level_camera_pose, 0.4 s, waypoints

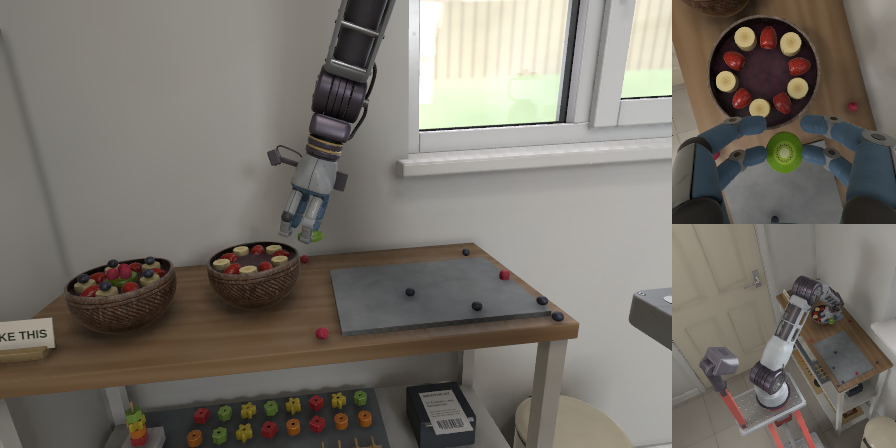R -78 217 655, -33 94 5, 15 1 99, 32, tips 18 -25 130, 18 24 130, -18 27 130, -18 -27 130. Camera 329, -2 29 96, 100 5 0
R481554414467594505515501599032t500500500i500500500m500500500r500500500

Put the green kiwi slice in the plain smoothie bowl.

R459554412467594506518500598032m500497499r500503499
